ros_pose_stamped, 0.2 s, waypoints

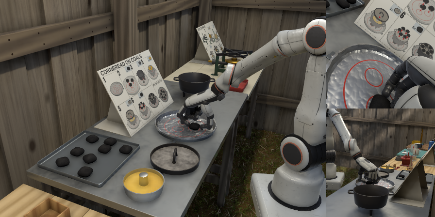R 403 -321 6, 1 0 -100, 95 -31 1, 27, tips 23 33 155, 24 99 156, 9 62 102, -14 58 87, -30 56 80. Base. Camera 436 864 638, 8 -91 -42, -99 -10 2
pose: {position: {x: 0.4032, y: -0.3212, z: 0.0056}, orientation: {x: 0.809, y: 0.587, z: 0.004, w: 0.003}}
gripper: {position: 0.0265}
thumb: {thumb_x: 0.0231, thumb_y: 0.0328, thumb_z: 0.1546}
index: {index_x: 0.0239, index_y: 0.0995, index_z: 0.1559}
middle: {middle_x: 0.0091, middle_y: 0.0617, middle_z: 0.1023}
ring: {ring_x: -0.0138, ring_y: 0.0578, ring_z: 0.0871}
little: {little_x: -0.0304, little_y: 0.0558, little_z: 0.0798}
base: {forward: 0.0000, left: 0.0000, turn_left: 0.000}

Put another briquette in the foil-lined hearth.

pose: {position: {x: 0.4047, y: -0.3198, z: 0.0322}, orientation: {x: 0.807, y: 0.591, z: 0.004, w: 0.002}}
gripper: {position: 0.0271}
thumb: {thumb_x: 0.0229, thumb_y: 0.0333, thumb_z: 0.1546}
index: {index_x: 0.0229, index_y: 0.1005, index_z: 0.1559}
middle: {middle_x: 0.0091, middle_y: 0.0616, middle_z: 0.1036}
ring: {ring_x: -0.0138, ring_y: 0.0578, ring_z: 0.0901}
little: {little_x: -0.0305, little_y: 0.0560, little_z: 0.0811}
base: {forward: -0.0001, left: 0.0001, turn_left: 0.000}
